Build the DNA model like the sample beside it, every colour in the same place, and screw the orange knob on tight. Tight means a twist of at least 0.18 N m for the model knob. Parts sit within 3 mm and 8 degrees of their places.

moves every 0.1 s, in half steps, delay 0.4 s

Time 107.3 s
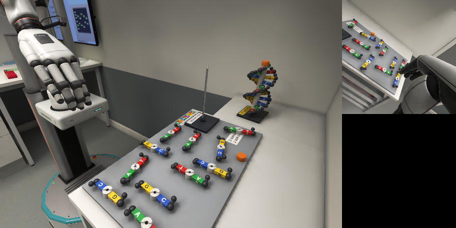C529 R419554377500600499581500441136t521485675i530648677m506649678r482650673l460647646e344478485

hold
Ri499500500m500498500
Ri497500500m500473498r500485502l500497502
Ri494500500m501437479r501441491l502469509
Ri493500499m502425446r502418458l509424494
Rm503449441r503434425l510416453
Rm502481460r502473443l505453435
Rm501496486r501495474l502490452
R500500500m500499491r501500496l500501485
Rr501500497l501500497
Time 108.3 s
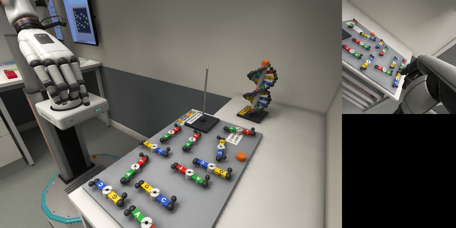C529 R419554377500600500581500441108t521484675i524647677m507581651r483584658l464604654e344478485

R500504500r500500497l501500497
R498516500r500500497l501500497e500518500
R498534502r500500497l500500498e500536500
R500546502r500500497e500544500
R500550500e500542498
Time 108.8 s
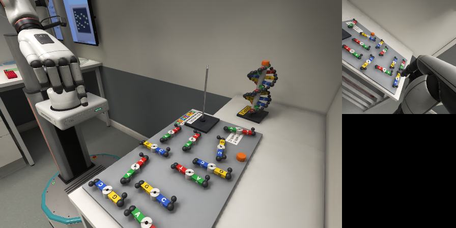C529 R419554377500600499581500441097t521484675i522643678m509562607r486557599l470555589e344478485

R500548500r500501499e500542498
R498542500e500542500
R498536500e500542502
R500532500e500542502
R500524500e500538502
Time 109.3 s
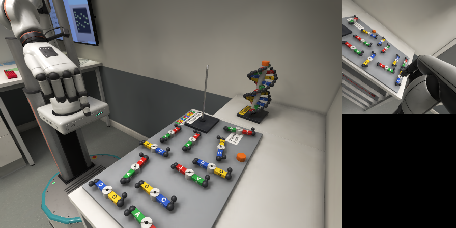C529 R419564377500600500581500441097t521484675i522643678m509562606r486556595l470555585e344486485

hold
hold
hold
hold
hold
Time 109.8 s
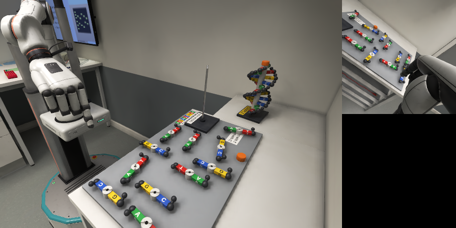C529 R419574377500600499581500441097t521484675i522643678m509562606r486557594l470555585e344497485

B501500500
B508502500
B519506500
B532509500
B542512501
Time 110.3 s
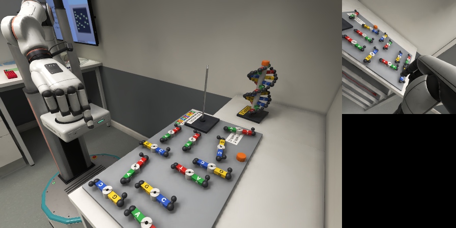C529 R419574377500600499581500441097t521484675i522643678m509562606r486557594l470555585e344497485

B550514501
B556516500
B560517500
B562517501
B561517501
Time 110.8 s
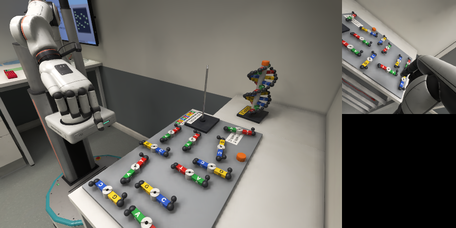C529 R431574373500600499581499441097t521484675i522643678m509562606r486557594l470555585e357498480

B557516500
B550514500
B542511500
B532509500
B521506500
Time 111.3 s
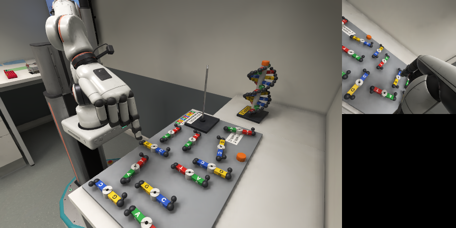C529 R463574361500600499581500441097t521484675i522643678m509562606r486557594l470555585e388497469

hold
hold
hold
hold
hold
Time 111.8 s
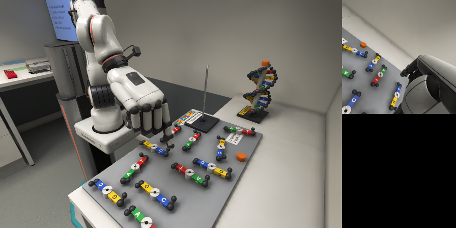C529 R484574354499600500581500441097t521484675i522643678m509562606r486557594l470555585e408497461

hold
hold
R501502506500510500500t500502501i500499500
R501504513500522498500t500507501i500494500
R502504517502532498500t500511501i500492499
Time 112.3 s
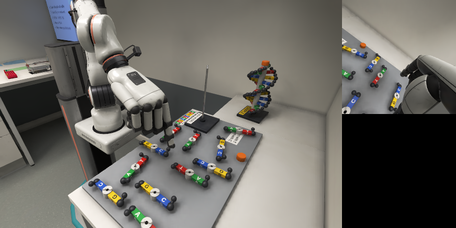C529 R483574354500600499581500441097t521484675i522643678m509562606r486557594l470555585e409497461

R502502519502538498500t500513501i500492499
R502502517500538498500i500491500
R500500516500538498500i500488500
R499498514502540498500t500504499i500488500
R499496514502542498500t500509500i500489500
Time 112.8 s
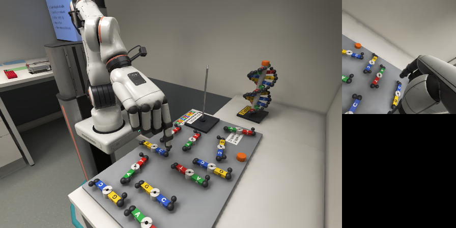C529 R484575356501600501571500430087t521490676i522635679m509562606r486557594l470555585e406498464

R497496514502544498500t500510500i500488500
R497496516500548498500t500509500i500488500
R497496516500552498500t500509500i500488500
R496496518500554498500t500510500i500495500
R498498520500556498500t500509500i500495500
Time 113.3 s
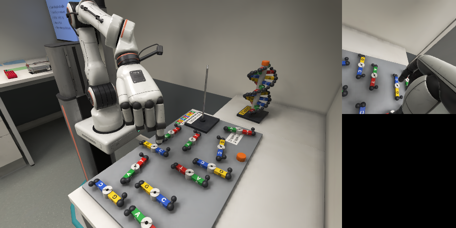C529 R484575360504600502540500408064t522504677i522618678m509562606r486557594l470555585e400499468

R499502522500556498500t499510500i499497500
R501504525502556498500t499511500
R502508529502556498500t500503499i500496499r500500499l500500499
R505514532500556498500t501509498i501489498m500501497r500500496l500501497
R506518536500556498500t501502500i500499500m500501500r499500500l500500499
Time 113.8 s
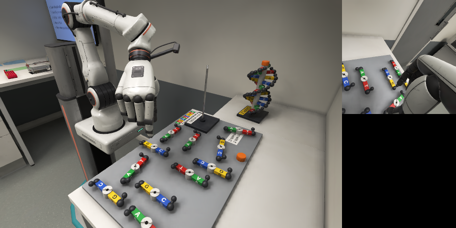C529 R484574364508600498492499400041t522520677i522603678m509561606r486557594l470555585e397499465

R508520539500556498500t500507499i500497499m500500499r500500499l501500499
R511522541500556500500t500500501i499505501m500500502r500500502l501500502
R514528546502556500500
R516530549502556498500l500500501
R518532549500558498500
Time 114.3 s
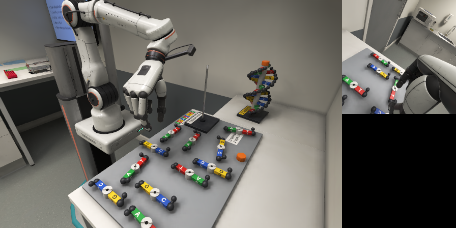C529 R485576372510599492442499418025t522532676i522596677m509562604r486557592l470556583e404497456

R519534551500558500500
R521536554500558500500
R521536554500556500500
R523536554500556500500
R523534554500556498500
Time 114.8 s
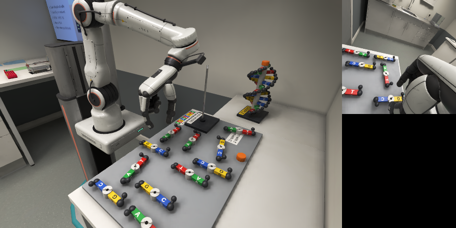C529 R489583383507598484409500459028t521532677i522600678m509562606r486557594l470556585e420497449

R523534552500556498500
R523532552502558500500
R524528548502556500500
R523526546500554498500
R517518536502544498500
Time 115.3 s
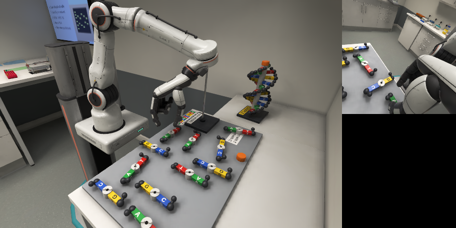C529 R495592397497598479401500512028t521532677i522600678m509562606r486557594l470556585e437500443

R511510523502530498500
R506504511503516497500
hold
hold
hold
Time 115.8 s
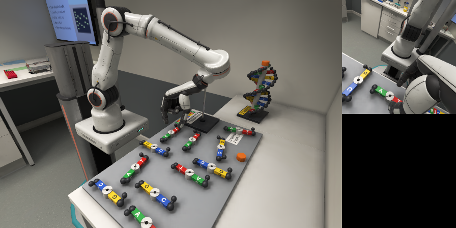C529 R501599409486597480418500558028t521532677i522600678m509562606r486557594l470556585e448505439

R498498500502500500500
R500502500t500504500i500496500
R502516500t500507500i500494500
R504530499i500494500
R502536498t500505500i500494500
